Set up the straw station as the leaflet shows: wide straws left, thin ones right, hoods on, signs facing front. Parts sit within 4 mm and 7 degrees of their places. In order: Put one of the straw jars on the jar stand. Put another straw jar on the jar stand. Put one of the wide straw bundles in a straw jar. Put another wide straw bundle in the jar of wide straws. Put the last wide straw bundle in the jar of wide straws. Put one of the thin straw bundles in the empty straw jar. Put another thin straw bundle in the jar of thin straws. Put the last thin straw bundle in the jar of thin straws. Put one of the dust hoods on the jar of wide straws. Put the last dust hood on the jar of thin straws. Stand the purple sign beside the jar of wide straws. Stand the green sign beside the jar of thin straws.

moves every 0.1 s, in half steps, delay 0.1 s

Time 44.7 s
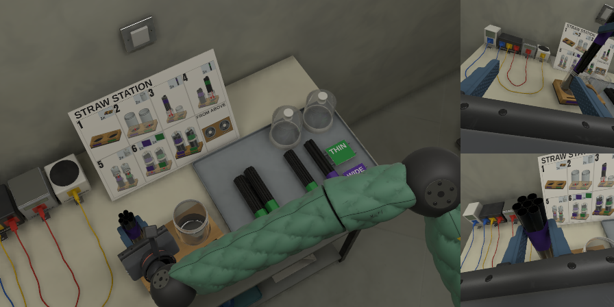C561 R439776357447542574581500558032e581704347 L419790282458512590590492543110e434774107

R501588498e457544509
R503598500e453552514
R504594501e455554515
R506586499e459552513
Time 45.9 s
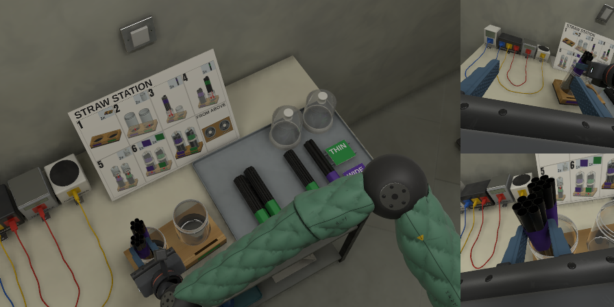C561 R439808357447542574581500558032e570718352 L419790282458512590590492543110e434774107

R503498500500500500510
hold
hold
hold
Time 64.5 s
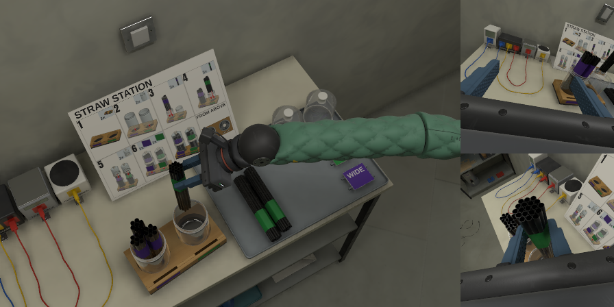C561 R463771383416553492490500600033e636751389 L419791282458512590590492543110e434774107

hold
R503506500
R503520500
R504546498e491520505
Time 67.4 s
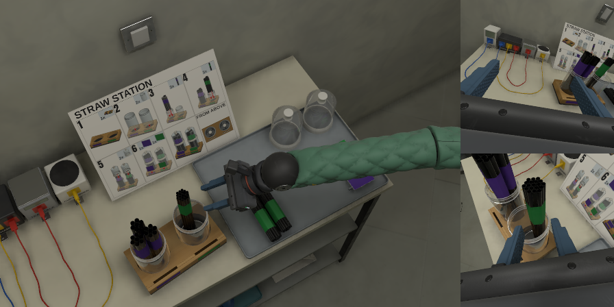C561 R479804384419558496483483597042e649760391 L419790282458512590590492543110e434774106

R547538499564468477500
R548540500564466474500e498472493
R548540500562464473500e496466492
R550538502562462470500e492466491
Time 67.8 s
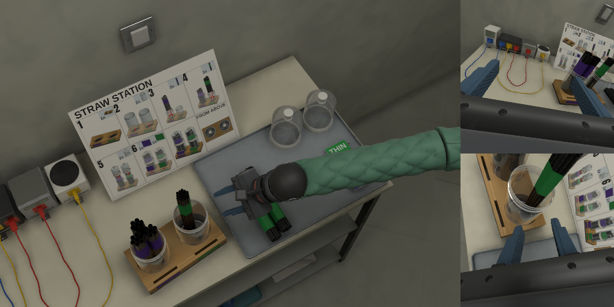C561 R488812384429570508456448573042e652755390 L419791282458512590590491543110e434774107

R548538500559460468500e486468492
R548538500557458464500e483466492
R548538500554458464500e479464491
R550538499553458463500e478464490
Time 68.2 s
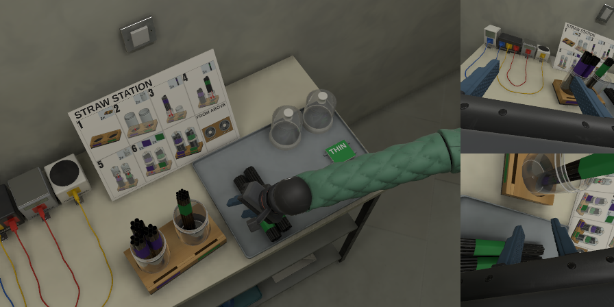C561 R498820385443579521426439530042e652747388 L419790282458512590590492543110e434774107

R551538500551456459500e473464489
R548536500548456456500e466462488
R548536500546456455500e463466488
R547534499541458456500e472498500
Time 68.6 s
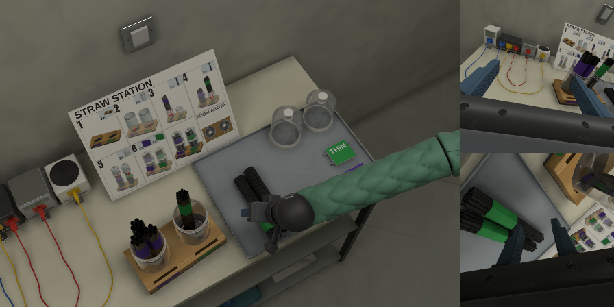C561 R508829385459584535409462484042e648739385 L419790282458512590590492543110e434774107

R544532499535460459500e475504503
R534524502527470466500e476504504
R524514502517480475500e484518508
R516508500508490486500e490528510
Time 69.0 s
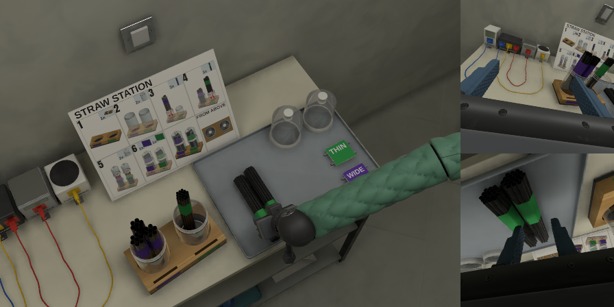C561 R516836385472584546412497453042e645738385 L419791282458512590590491543110e434774107

R508502499505496494500e494520508
hold
R501498498500500500500
hold
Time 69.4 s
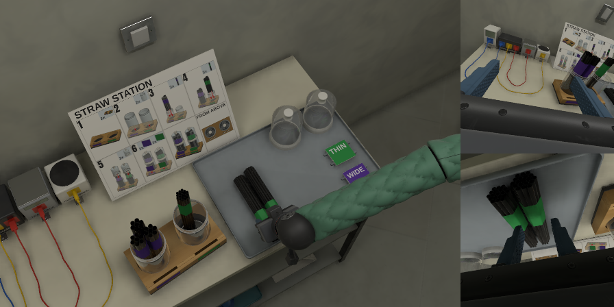C561 R517836385474584547413500451042e645740386 L419790282458512590590491543110e434774107

R501500498
R500506500
R498514499
R498522499
R500524497
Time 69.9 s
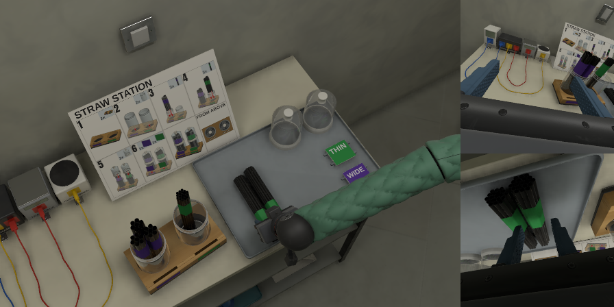C561 R517838384474584547413500451042e644741386 L419790282458512590590492543110e434774107

R501518498
R500510497
R494502495
R491498493
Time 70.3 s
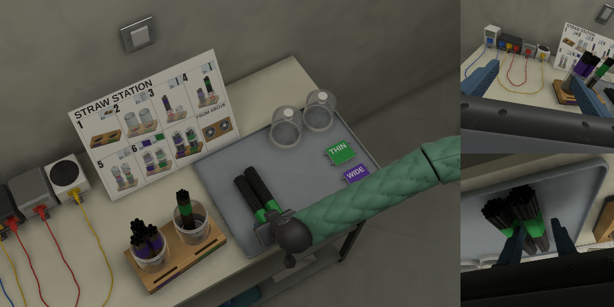C561 R516842384474584547413500451042e642744387 L419790282458512590590492543110e434774107

R491498493
R494498495
hold
R504498501
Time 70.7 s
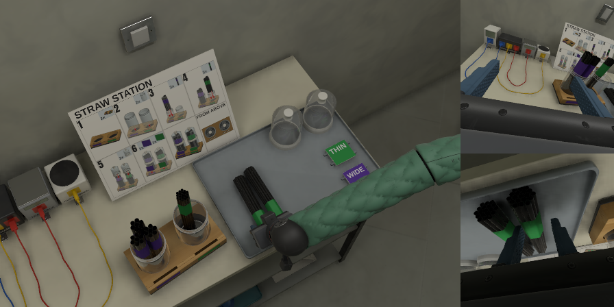C561 R514843383474584547413500451042e639744387 L419791282458512590590491543110e434774107

R510498503
R512496504e500498500
R509496502
R503504500
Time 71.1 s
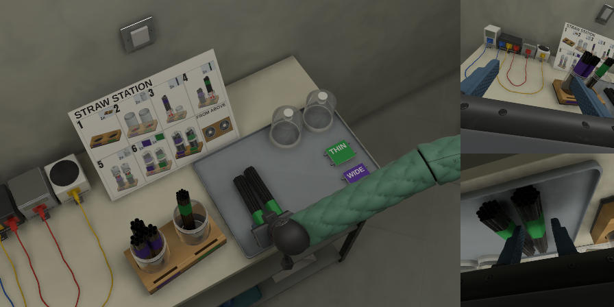C561 R515843384474584547413500451042e641744387 L419790282458512590590492543110e434774107

R501518498
R502522501
R503520500
R503512500
